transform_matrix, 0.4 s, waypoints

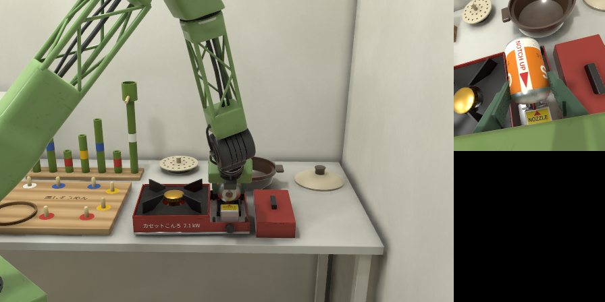R 751 -84 87, 46 45 -77, 69 -72 -1, 65. Base. Camera -173 -912 668, 69 63 -35, 67 -74 1
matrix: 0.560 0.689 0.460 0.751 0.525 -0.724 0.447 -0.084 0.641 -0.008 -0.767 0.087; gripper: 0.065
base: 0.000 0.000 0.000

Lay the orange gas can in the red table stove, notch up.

matrix: 0.559 0.689 0.461 0.750 0.524 -0.725 0.447 -0.084 0.642 -0.008 -0.767 0.070; gripper: 0.052
